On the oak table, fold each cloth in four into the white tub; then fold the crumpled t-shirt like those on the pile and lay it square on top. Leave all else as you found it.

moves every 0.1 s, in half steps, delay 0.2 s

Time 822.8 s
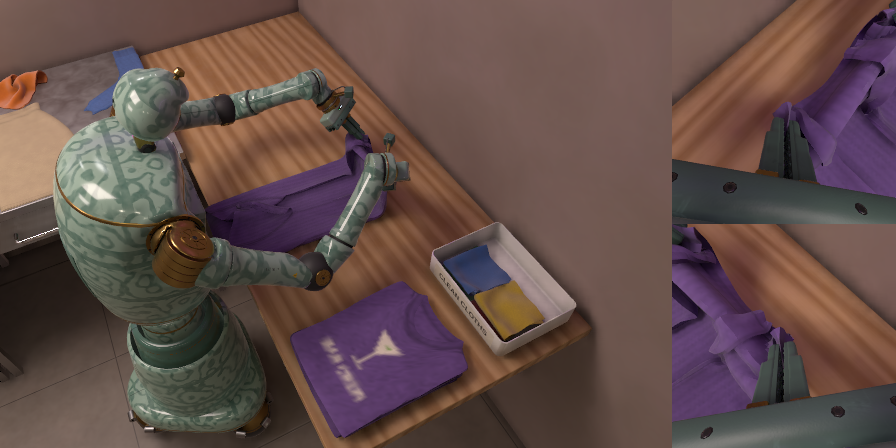C550 R530768518521575563597477495003e479760433 L510768561564575482450523417003e407752577

R443474473496468485500 L444474475513532495500
R443476473498468486500 L444474475513532495500
R451478476496472488500 L450478477512528496500
R470486487497482493500 L470488487507518497500
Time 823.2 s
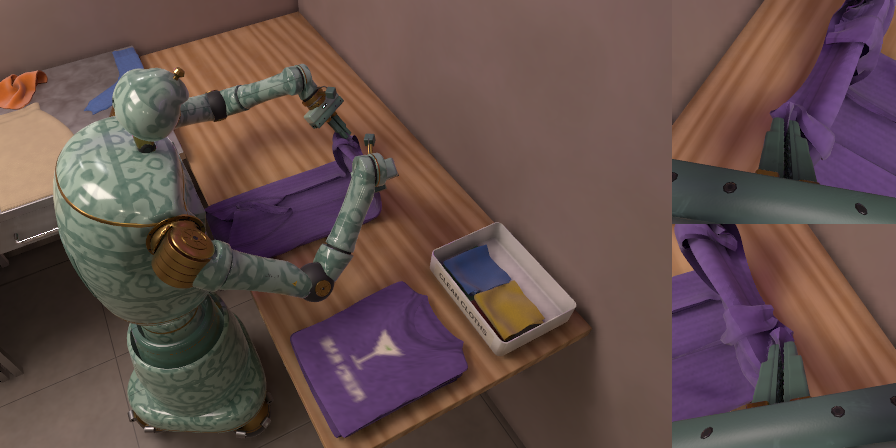C550 R519763513514574565593467517003e480762426 L499763556562574475434533433003e400752582

R489494495 L491496496
R498500499
hold
hold
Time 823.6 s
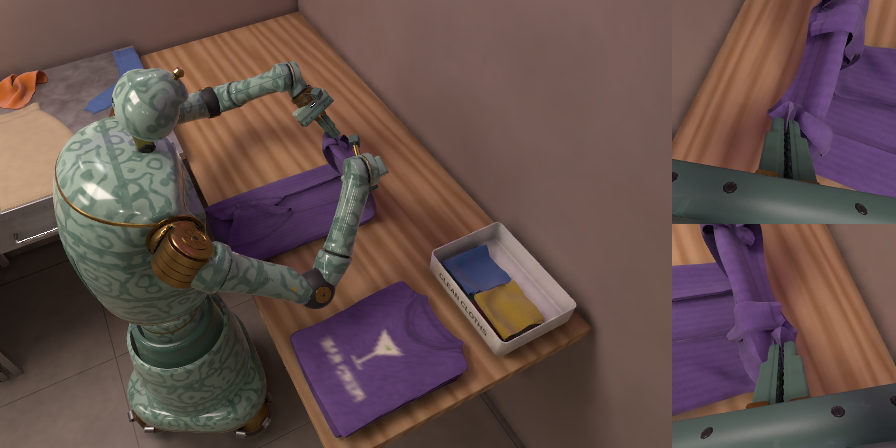C550 R513760510510574566588463529003e480762423 L493760553560574471427538444003e396751584

hold
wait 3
R498496499 L498496499
R498484499501500498500e507474483 L498484499e497478505
R498468499e513444468 L496468499e491452506
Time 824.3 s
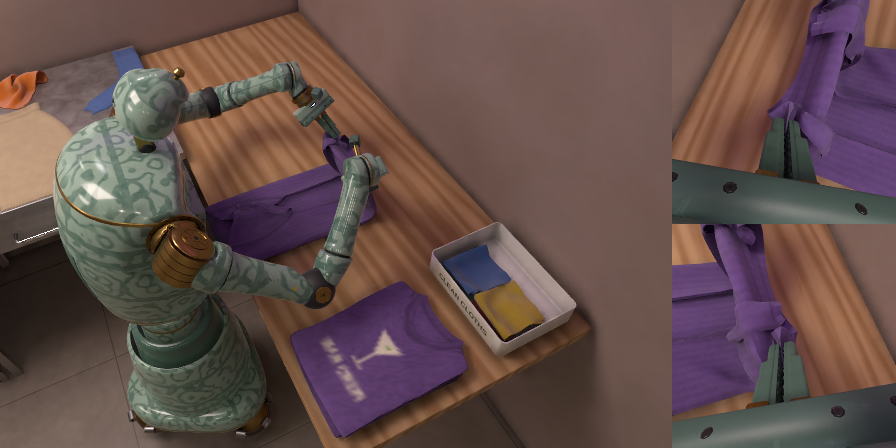C550 R513760510510574566588463529003e480762423 L493760553560574470426537444003e396751584

R498450496e514420463 L496452499503500500500e488436504
R496444495e512414469 L496444499e492432501
R500446497e506422477 L497448500e493438500
R501452498e501430484 L499452502e492444497
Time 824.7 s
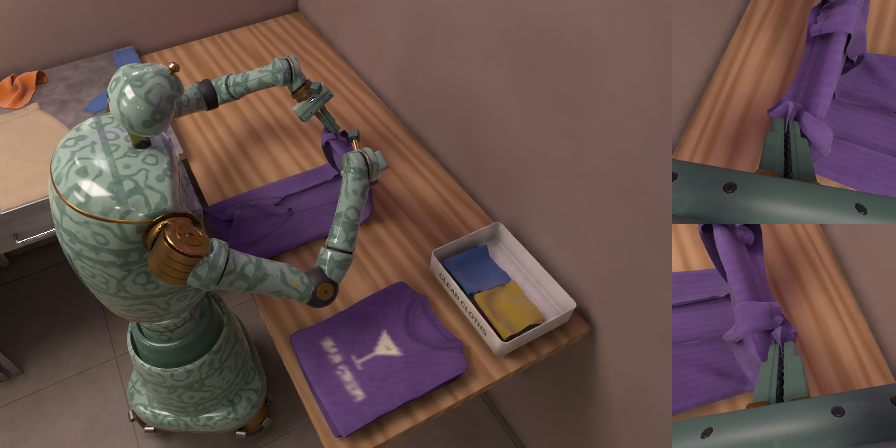C550 R512754510510574566588462529003e483752418 L492754553561574471427538444003e395742585

R500456500e496436488 L499458502e492448494
R500456497e495438489 L498458499e493448493
R500458497e495440489 L498458499e495450494
R501460498e494442491 L500460500e495452494
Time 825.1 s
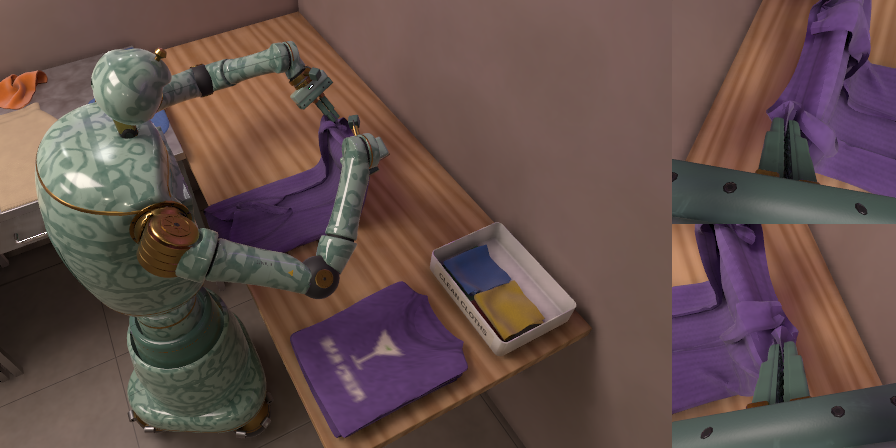C550 R513745510510574566588462529003e483737414 L492745553561574471427538444003e394730584

R500464500e496444492 L500464500e495454494
R500470500e494448491 L500470500e493458493
Re494460491 L499482502500500500500e495470494
L499496502e498488496
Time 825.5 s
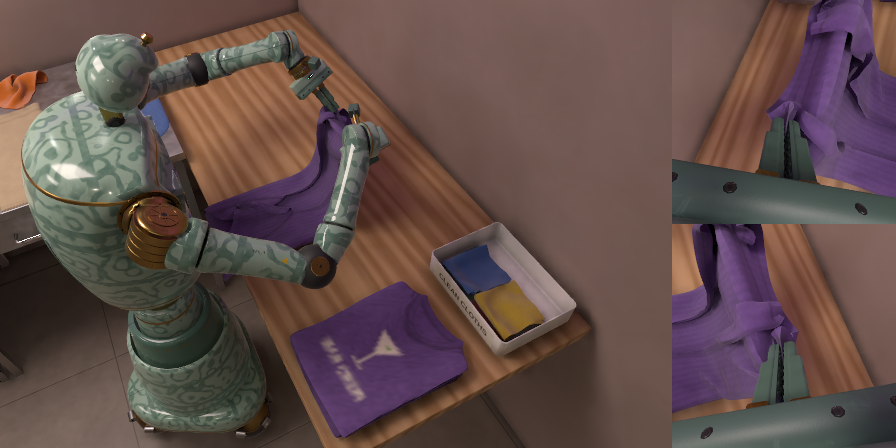C550 R513736510510574566588463529003e482724412 L493736553560574471427538444003e393720583

Le500498500
hold
hold
hold
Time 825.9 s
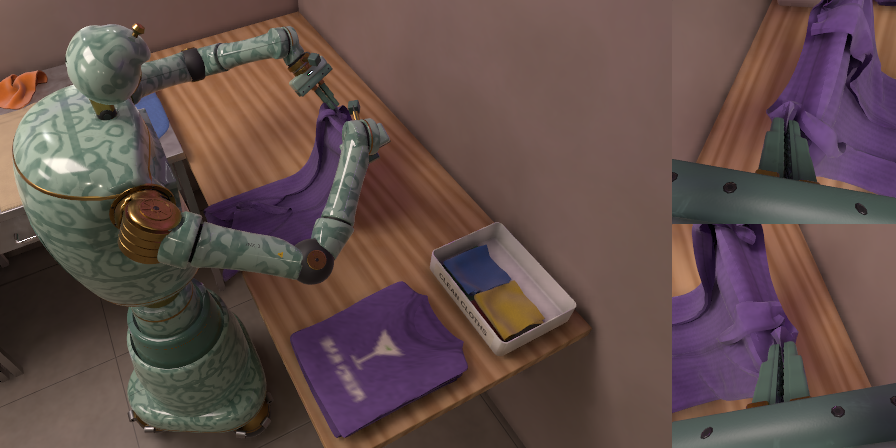C550 R513734509510574566588463529003e481720411 L493734553560574471427538443003e392716582

B499500500
B490501500
B475501500
B460502499
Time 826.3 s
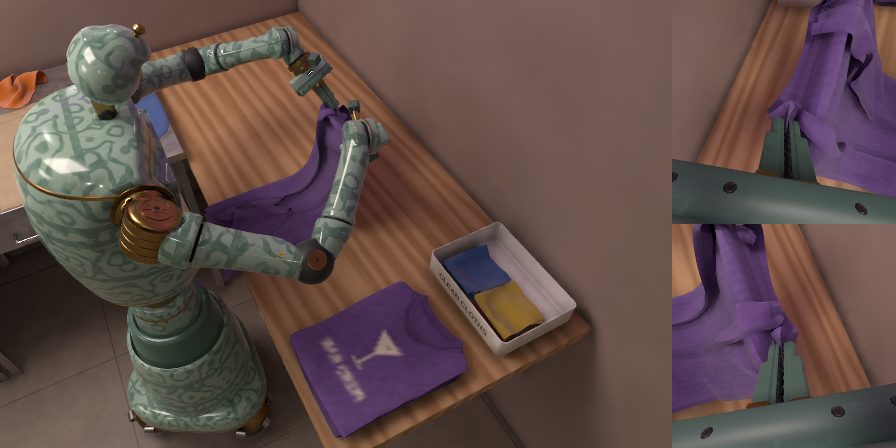C550 R513734509510574566588462529003e481720411 L493734553560574471427538444003e392716582

R490490493 B450502500
B445502500
B447502500
B455502500
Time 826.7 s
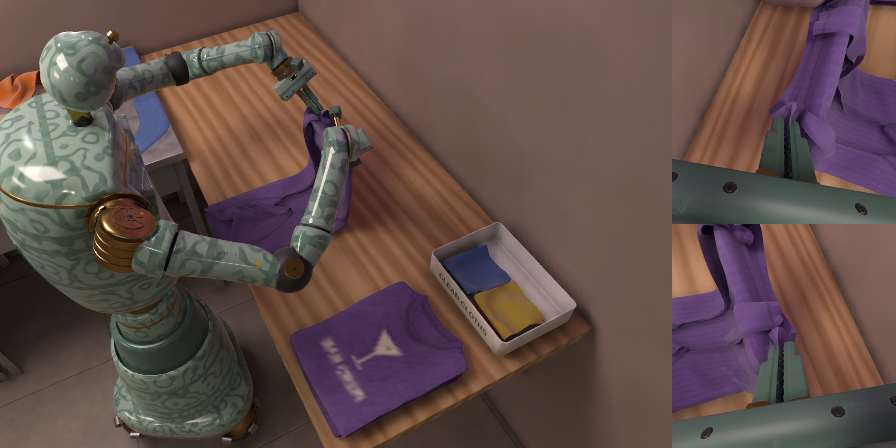C550 R502734505510574566588463529003e468720405 L482734548560574471426538444003e379716576

B468501500
B485500500
hold
hold
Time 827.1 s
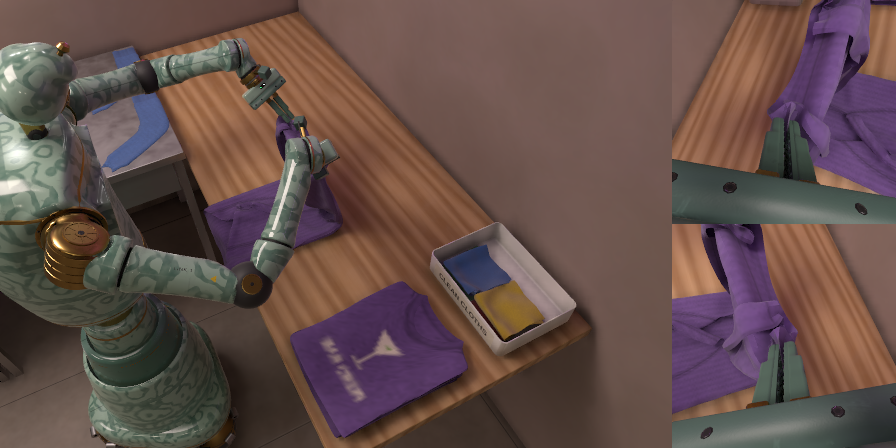C550 R481733495510574567588462529003e451720397 L461733539561574471427538444003e362716568

hold
hold
hold
hold
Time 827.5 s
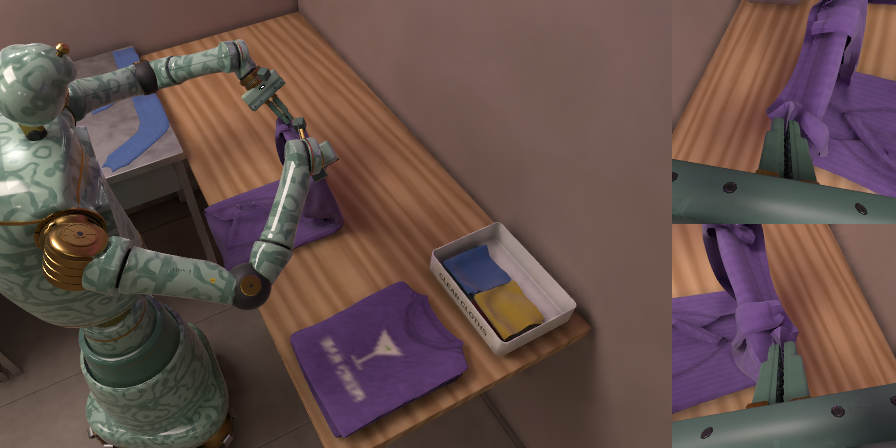C550 R482734495510574566588463529003e450720397 L461734539560574471426538444003e361716568

hold
hold
hold
hold
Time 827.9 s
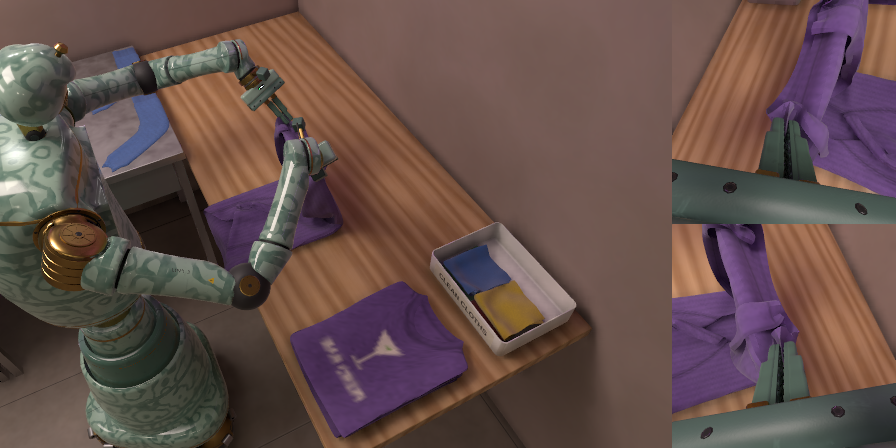C550 R482734495510574566588463529003e450720397 L461734539560574471427538444003e361716568

hold
hold
hold
hold
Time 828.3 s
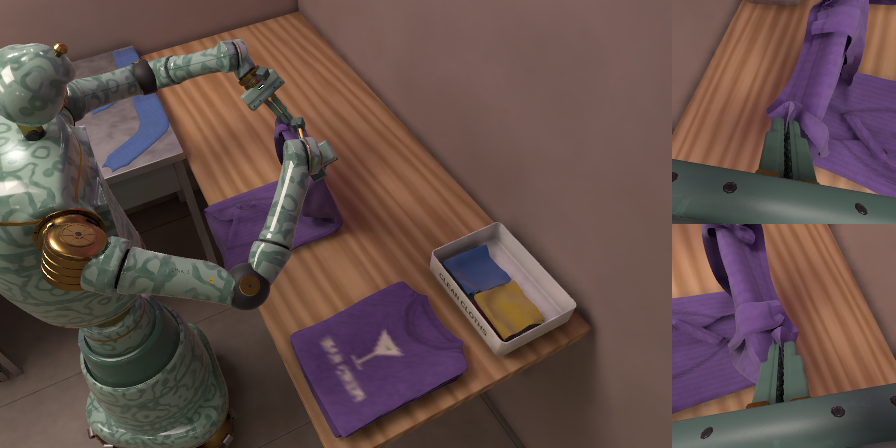C550 R481734495510574566588462529003e450720397 L461734538560574471427538444003e361716568

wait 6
R493500495509494504500 L492500497492506494500
R487504491520486509500 L485502494481514489500
R482506487524482512500 L480504493476518486500
R482504487525482510500 L480504493476518486500
R485502487525484510500 L481504496476516486500
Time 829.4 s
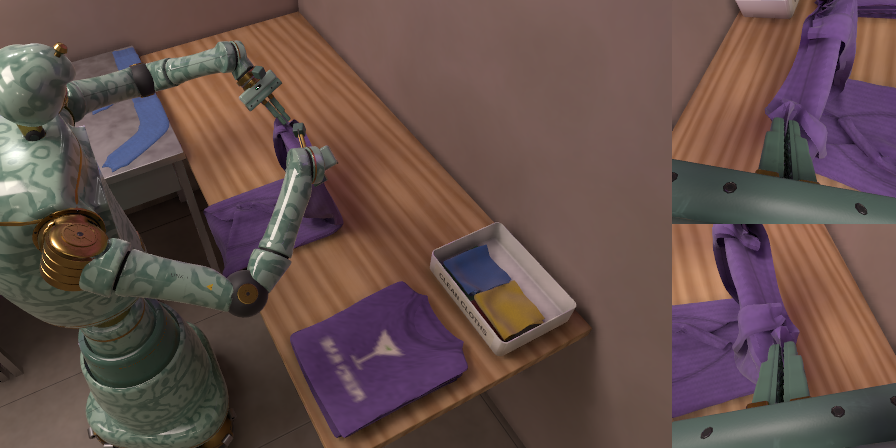C550 R480734494502568573588464531003e449722394 L459734538562568461425537445003e358718568

R485504487525482510500 L481504496479518485500
R485506490522478501500 L482506495488522482500
R485510490520474489500 L485508494499524477500
R486510492517474483500 L485510494503526475500
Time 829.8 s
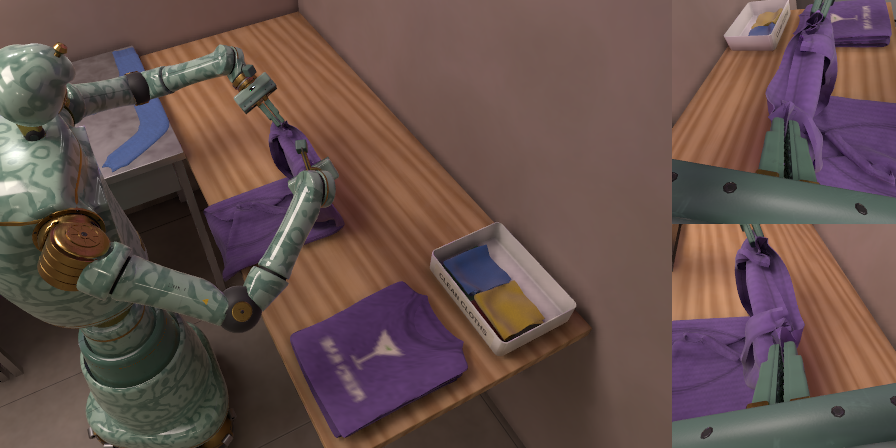C550 R477735492490556583587464535003e445729390 L456735537563555445423536448003e352725568

R484510491518474481500 L483510493506528475500
R484512491518472481500 L483512493506528475500
R485512490518474481500 L485510494506526475500
R486512492512476479500 L485512494509524480500
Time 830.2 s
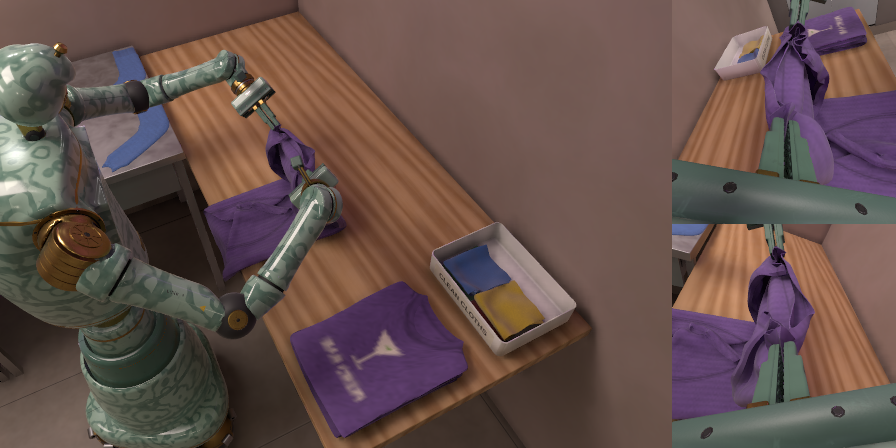C550 R474737490478544587573448545003e442734389 L452737536559544433422552465003e350731566

R486512492508480479500 L485512494514520480500
R486510492506482477500 L485512494515518481500
R486512492504482476500 L486512492517518483500
R485512494504480476500 L486512492517518483500
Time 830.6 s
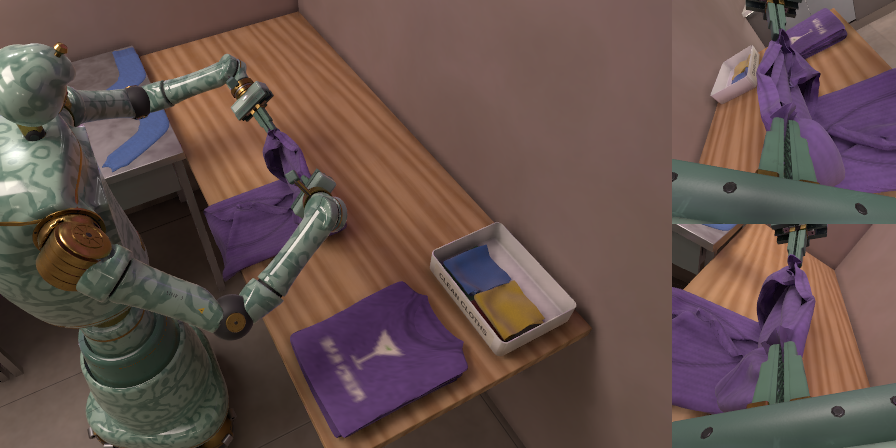C550 R471740488470540586557435550003e440737390 L449740535554540426427566482003e350734564

R485512494504480476500 L486512492517518483500
R486512492506482477500 L486512492514520483500
R487512494505484479500 L487510494514518483500
R492508497502488487500 L491506496510510490500
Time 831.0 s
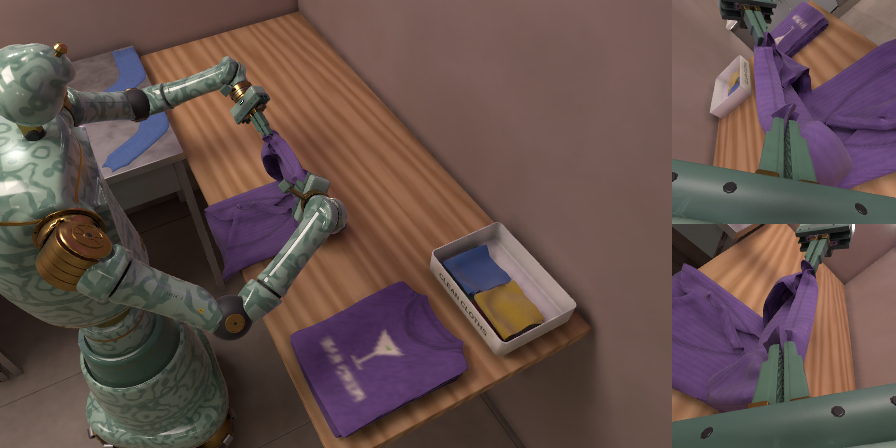C550 R468743487465543584537424554003e439738390 L446743533550543424435576500003e350735563

R496502499 L496502499505504496500
hold
hold
hold
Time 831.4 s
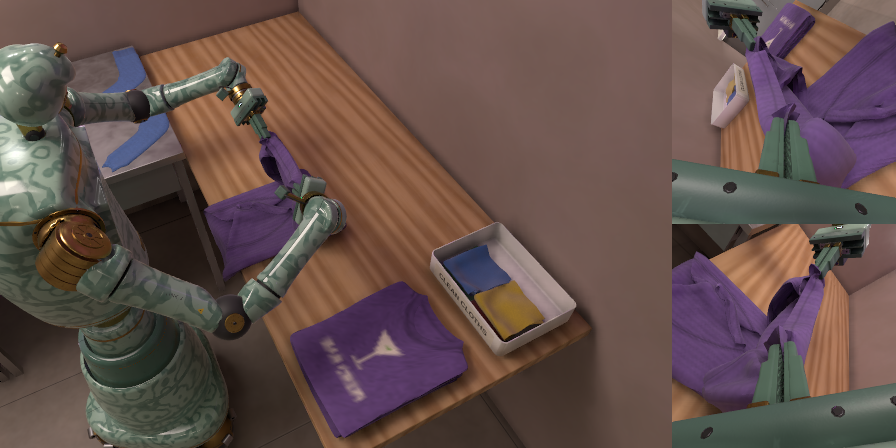C550 R467744486463544582527421555003e439739391 L445744533547544424440579508003e350736562

hold
L498498499
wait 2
R482504490500496493500 L481506492505506496500
R465512480501490488500 L463512486509510494500
R457514475499488487500 L452514481512512494500
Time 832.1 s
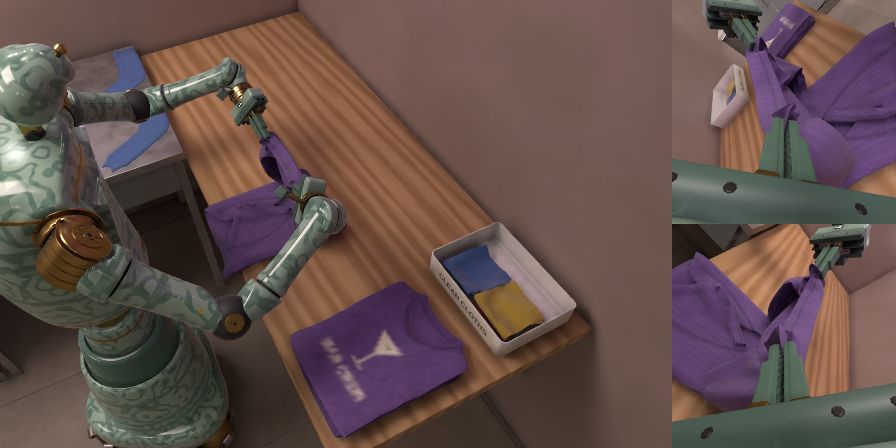C550 R467744486463544582527421555003e439739391 L445744532547544424439579508003e350736562

R458514476498486489500 L454514482511514495500
R460518477497488490500 L458518483510512497500
R463522479497490490500 L463522484508510499500
R465524480496490492500 L463522484508510499500
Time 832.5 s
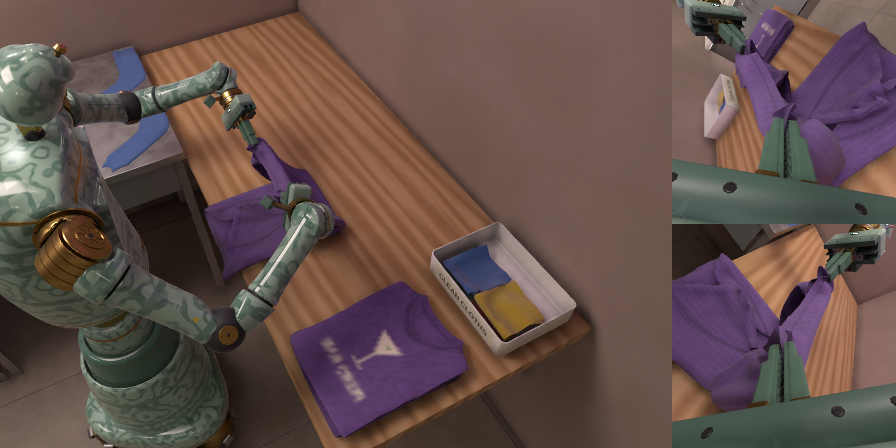C550 R458748481461548578515419557003e436741385 L436748529542548423444581520003e343738564

R465524480496490492500 L462522485508510499500
R465522480496490492500 L462522485508510499500
R464524482496492495500 L463524484508510499500
R464528482495492494500 L463528484509508501500
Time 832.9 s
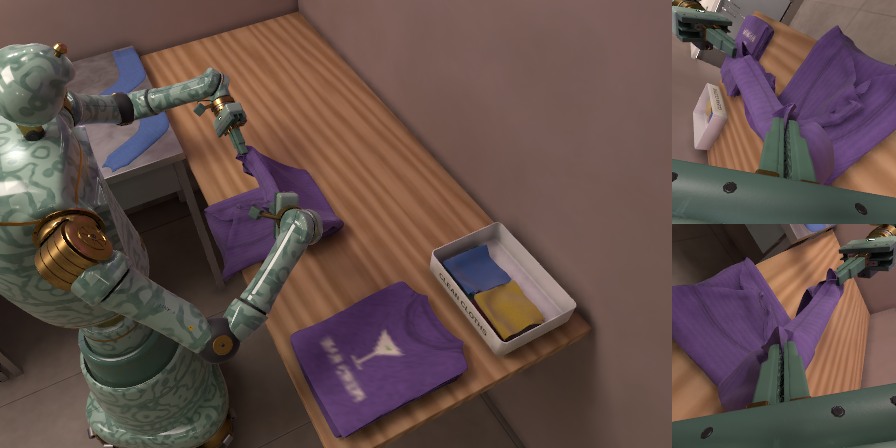C550 R451753477459553574507420560003e433744381 L428753526538552424447580528003e337739564

R464532482493492495500 L463532484508506503500
R464534482492492494500 L464534482508506503500
R464534482492494494500 L464536482509508504500
R465534483492494494500 L464534485509508504500
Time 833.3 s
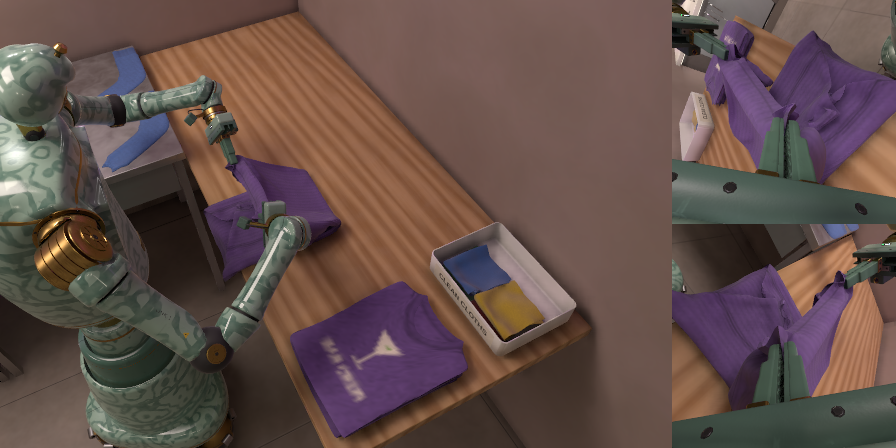C550 R443759473457557570500423563003e430745376 L420759522534557425448577535003e332741564

R465534483492494494500 L464534485509506504500
R470534484492494494500 L469534485509504504500
R475534487491496496500 L475532487509504504500
R478534490491498496500e483512496 L476532488509502504500
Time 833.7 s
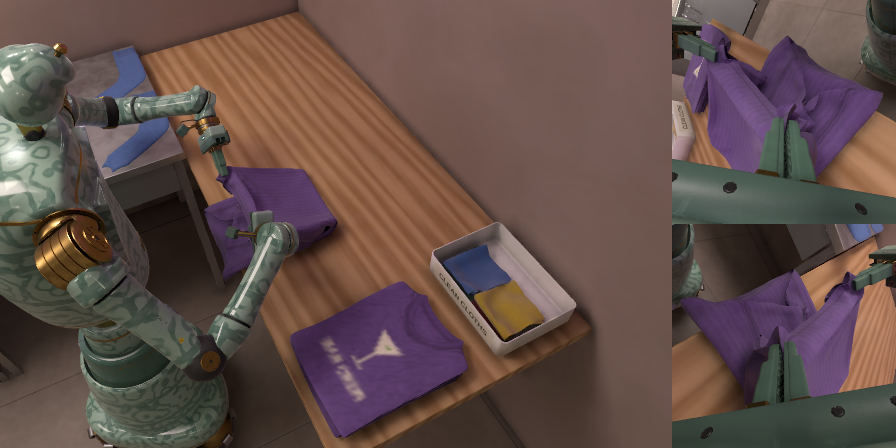C550 R436766470457563565494426567003e427747373 L413766519529563428447573543003e326742564

R478532490492498494500 L478532490509502504500
R476532488492498494500 L476532488509502504500
R478530490492498494500 L478530490508502503500
R487518494 L486520492505502503500
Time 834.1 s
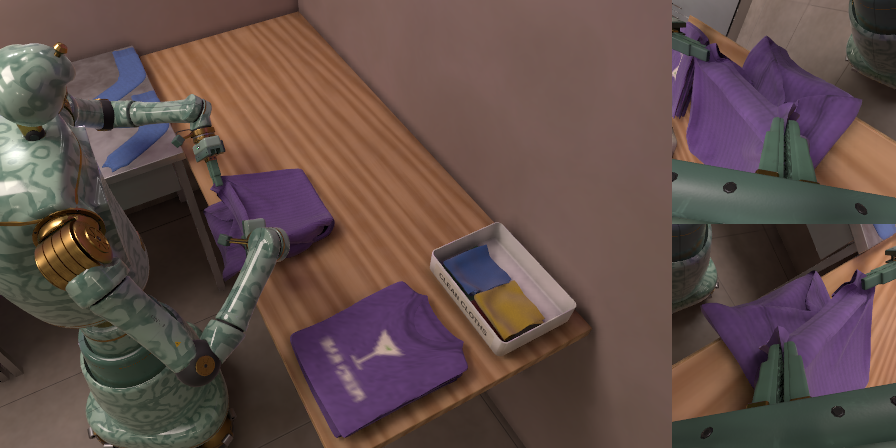C550 R431773467458568560491431572003e423749371 L408773516526568431446569548003e323743563

R495506497 L496506499
hold
hold
hold
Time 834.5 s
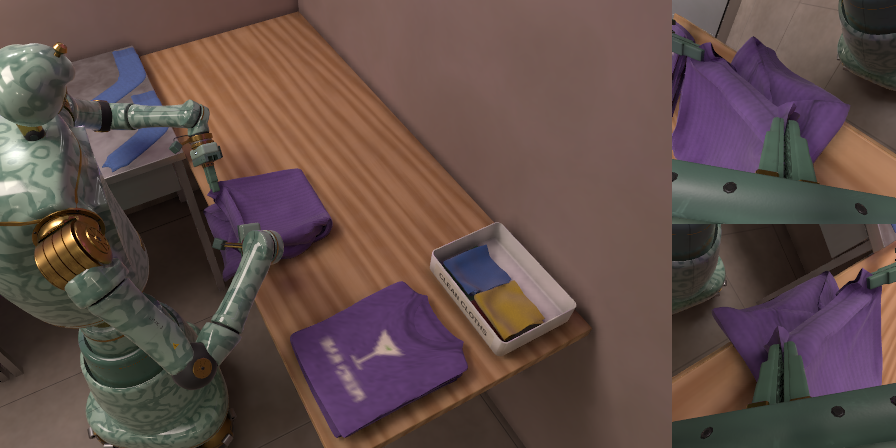C550 R429777466459570558489433574003e421750370 L406777515524570433445567551003e321744562

hold
R493508495497498500500 L492508497502502501500
R489518492496496499500 L485518497503502502500
R486524488496496499500 L481524496503502502500
R486524488494496498500 L482524497504504505500
R490524490493496500500 L485522497504504505500
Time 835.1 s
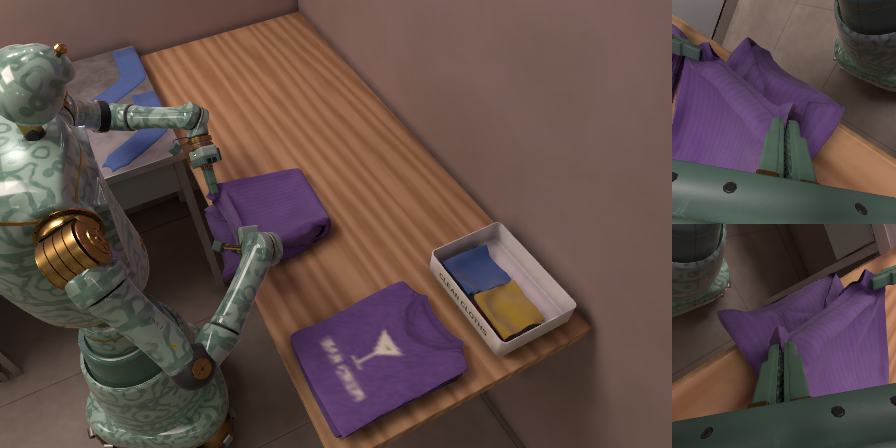C550 R427779465458571556488434574003e421751370 L404779515522571434445565552003e321744562

R491522491494496501500 L488522496504504505500
R491522491494496501500 L487524498504504505500
R491522491494498498500 L488522499504504505500
R495514494 L493512500
